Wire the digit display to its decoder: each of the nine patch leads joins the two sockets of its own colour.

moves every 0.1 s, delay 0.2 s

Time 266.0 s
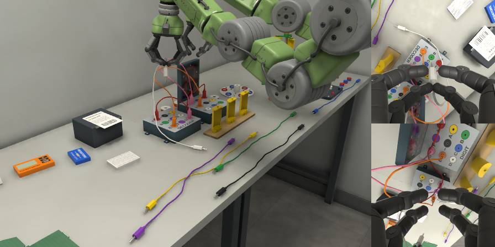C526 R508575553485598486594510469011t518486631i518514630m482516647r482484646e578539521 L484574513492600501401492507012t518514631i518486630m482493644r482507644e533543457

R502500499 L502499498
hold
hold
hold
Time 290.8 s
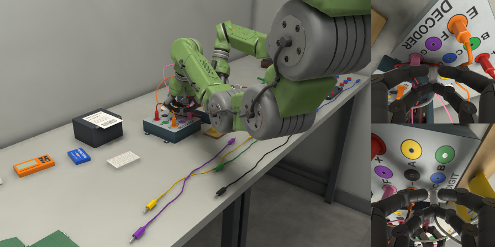C526 R522620556477587457587499451012t518486631i518514630m482507644r482497644e575558515 L495619532493590544400496492012t518514631i518486630m482494644r482506644e526578434

hold
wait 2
Lm500489503r500510503
hold
hold
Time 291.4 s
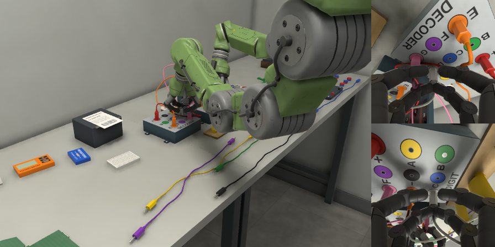C526 R522620556478588458587499451012t518486631i518514630m482505643r482494643e575558515 L495619532493590543400496492011t518514631i518486630m482494643r482506644e526578434

Lm500495502
hold
hold
hold
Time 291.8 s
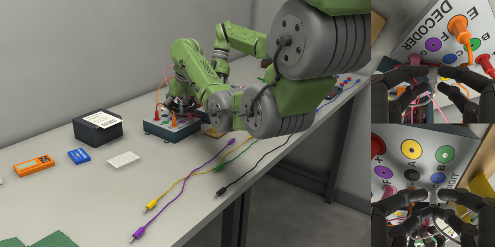C526 R522620556478588458587499451012t518486631i518514630m482505643r482494643e575558515 L495619533493590543400496492011t518514631i518486630m482485646r482515646e526578434

hold
hold
hold
hold
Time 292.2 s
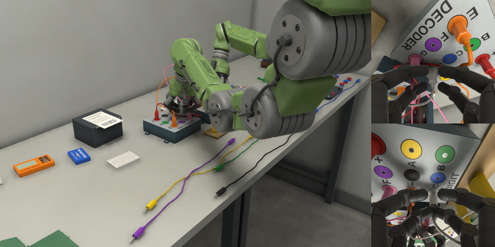C526 R522620556478588458587499451012t518486631i518514630m482505643r482494643e575558515 L495619532493590543400496492011t518514631i518486630m482484647r482516646e526578434

Rm500511504r500490503
hold
Rr500490503
Rm500509502r500493502
Rm500503500r500497501
Rm500501500
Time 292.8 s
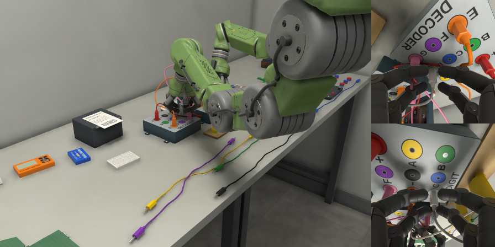C526 R522620556478588458587499451012t518486631i518514630m482515647r482486646e575558515 L495619532493590543400496492011t518514631i518486630m482484647r482516646e526578434

hold
Rm500499500
hold
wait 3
R501494499501500500500 L501494498
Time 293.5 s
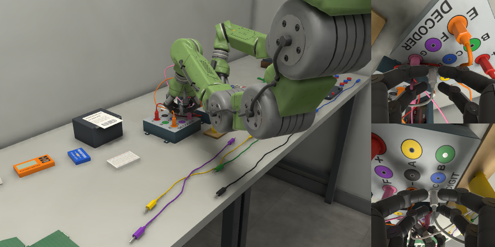C526 R522620556477588458587499451011t518486631i518514630m482516647r482485646e575558515 L495619532493590543400496492011t518514631i518486630m482484647r482516646e526578434

R502487500503500499500 L501487497499501500500
R502474501505500498500 L501475495497502500500
R503464502506499497500 L500465492496502500500
R503461502507499497500 L499462489495502500500
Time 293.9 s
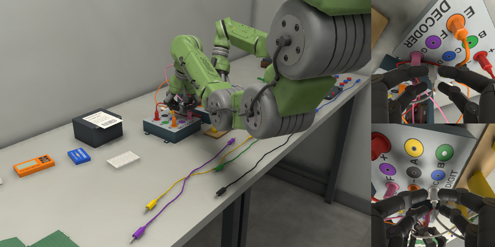C526 R522616557478589460587499451011t518486631i518514630m482516647r482484647e575558514 L495616532493591542400496493011t518514631i518486630m482484647r482516646e526577434

R501464501508499496500 L496465486494502500500
R498471499508499496500 L489471479494502500500
R495478497509499496500 L481478471494502501500
R492485494509499496500 L474485463493502501500
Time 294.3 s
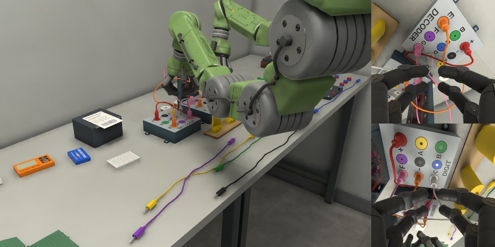C526 R523600558483594471588501452011t518486631i518514630m482517647r482484647e575551512 L494601527494593535400495497012t518514631i518486630m482484647r482516646e524570437

R490488492510499495500 L470489457493502500500
R490490491510499495500 L468491454493503500500
R490491491510499496500 L468492454493503500500
R490490491510499496500 L468493455493502500500
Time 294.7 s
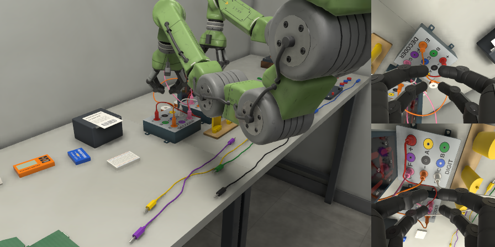C526 R520594557490598484588502453011t518486631i518514630m482517647r482484647e572549507 L482595511494596527400494500012t518514631i518486630m482484647r482516646e519567433

R490491491509499496500 L468493455493502501500
R489491492509499496500 L467493454492503501500
R490491492510499495500 L467492454492503501500
R490491491510499495500 L467492454493502501500
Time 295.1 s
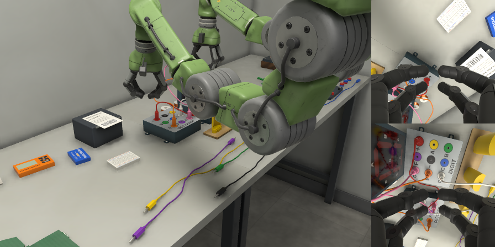C526 R515591554496600498589503454011t518486631i518514630m482517647r482484647e568549501 L468592492494598518400493505012t518514631i518486630m482484647r482516646e513564425

R489491491510498496500 L468492454493502500500
R489492491510498496500 L469492455493503500500
R490492490510499496500 L469492455493503501500
R490493487511499495500 L471494454492502501500
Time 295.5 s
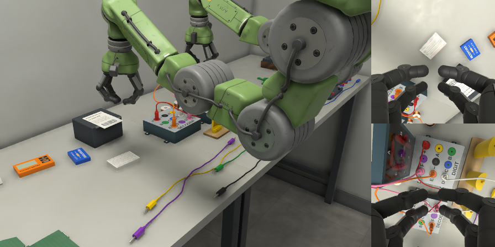C526 R510587551503599513590503457011t518486631i518514630m482517647r482484647e564549495 L453588472494599508401493509012t518514631i518486630m482484647r482516646e508558418

R490495482512499495500 L475495454492502501500
R490498474513499495500 L481498452491503501500
R489501467513499494500 L485501450491504501500
R489503462514499493500 L489503448490504501500
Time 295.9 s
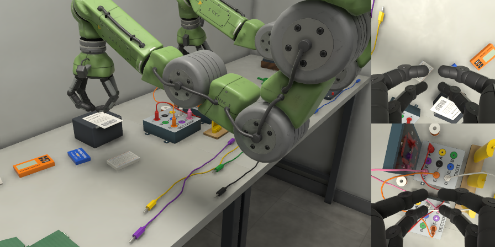C526 R505585546510595530591504459011t518486631i518514630m482517647r482484647e561550487 L441586453493600498401493514012t518514631i518486630m482484647r482516646e503552411

R490505458515498493500 L492504448489504501500
R490506457516498493500 L492505448489504501500
R490506457516499493500e496505482 L492505449489504501500e502507486
R489506457516499493500e493503471 L492505449489504501500
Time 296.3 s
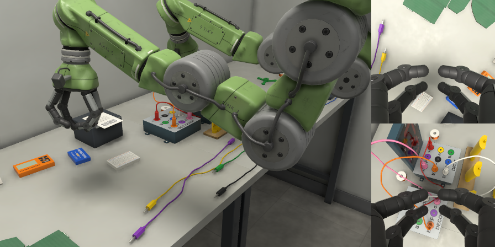C526 R500586527519583553593503462011t518486631i518514630m482517647r482484647e558556470 L434588427491598482403495522012t518514631i518486630m482484647r482516646e504550401

R489506457516498493500e491504472 L492506449489504501500
R490507457515498493500 L493505449489503501500
R490507458515498493500 L493505449489503501500
R490507458515499494500 L493505449489504502500
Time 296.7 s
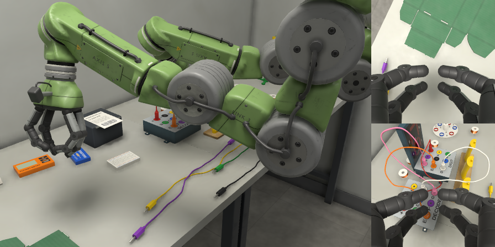C526 R494589509525566571594502465011t518486631i518514630m482517647r482484647e555557457 L430591404488594468404498528012t518514631i518486630m482484647r482516646e506553395

R491507461514499494500 L494505453490504501500
R495504476509499496500 L497502471494502501500
R500501492 L500500490497501501500
hold
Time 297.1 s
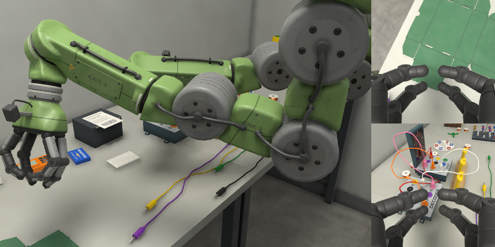C526 R490591494529548583594500467011t518486631i518514630m482517647r482484647e549556447 L427593385485589457406500533012t518514631i518486630m482484647r482516646e508557390

hold
Re499511500 Le493513502
Le493513502
hold
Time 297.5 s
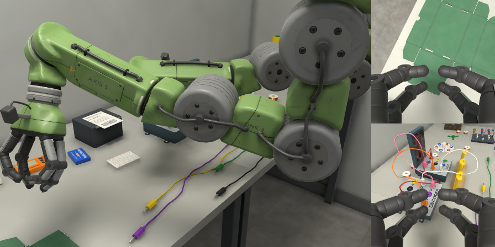C526 R490591494529548583594500467011t518486631i518514630m482517647r482484647e549556447 L427593385484588456406500533012t518514631i518486630m482484647r482516646e508557390

hold
Le495507501 B499497500
Le495507501 B496486500
L503498501500500500500 B492471500
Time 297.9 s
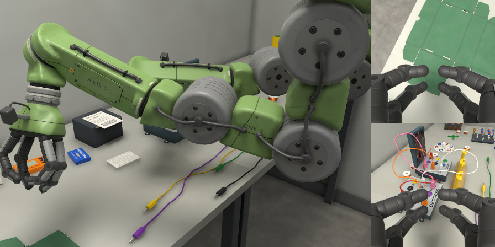C526 R490591494529548583594500467011t518486631i518514630m482517647r482484647e549559447 L426593384485588456406500533012t518514631i518486630m482484647r482516646e508558390

B488458499
B485450499
B484446499
B484447499
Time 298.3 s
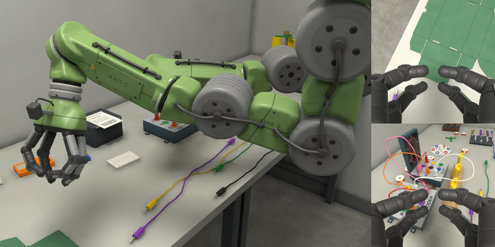C526 R505591504529548583594500467011t518486631i518514630m482517647r482484647e565559457 L441593394485588456406500533012t518514631i518486630m482484647r482516646e523558399

B486454499
B490466499
L497502497 B495480499
hold
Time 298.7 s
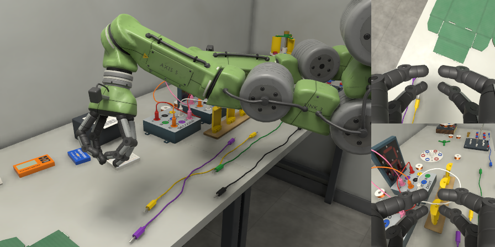C526 R524591516529549582594500467011t518486631i518514630m482517647r482484647e582559468 L460592407484588456406500533012t518514631i518486630m482484647r482516646e539558411

hold
hold
hold
hold
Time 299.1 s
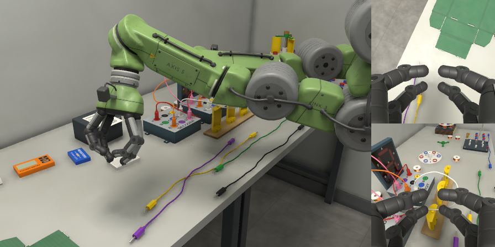C526 R523591516529548583594500466011t518486631i518514630m482517647r482484647e583559469 L459593407485588456406500534012t518514631i518486630m482484647r482516646e541558412

hold
R503499501
hold
hold
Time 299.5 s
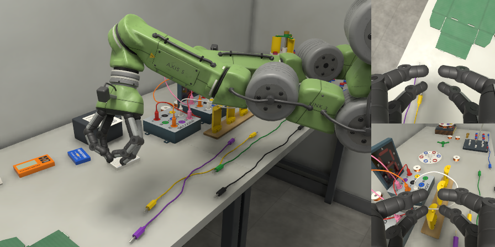C526 R525591516529548582594500466011t518486631i518514630m482517647r482484647e583559469 L460593408484588456406500534012t518514631i518486630m482484647r482516646e541558412

hold
R512513492e499501500 L512504492e509511496
R523528485e506502497 L523508485e518521491
R526533483 L526510482e520522491
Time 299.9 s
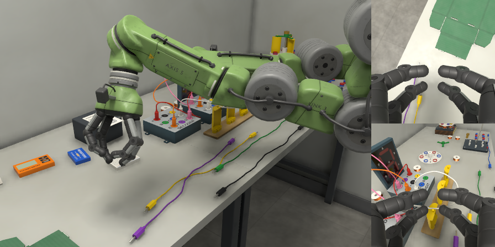C526 R524592516529548582594500466011t518486631i518514630m482516647r482484647e583559469 L460593407484588456406500534012t518514631i518486630m482484647r482516646e541558412

R522531485e510510497 L523509484e517518492
R517532488e503502497 L517508488e512514494
R511529492 L510505492e508508496
R506518496e502507499 L506504496e504504498
